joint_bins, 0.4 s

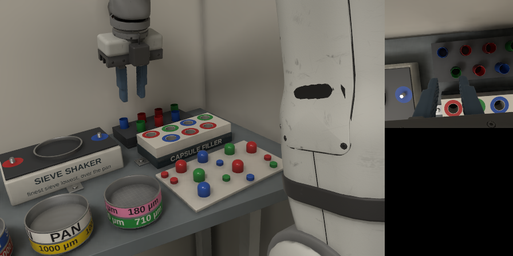R joints 2 9 108 2 51 -5, 555 -13 113, 22 1 -98, 3 -100 -1, 27. Torso joints 323. Camera -38 210 305, 78 -47 -41, -54 -84 -5

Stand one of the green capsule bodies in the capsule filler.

131 132 134 129 112 124 63 128
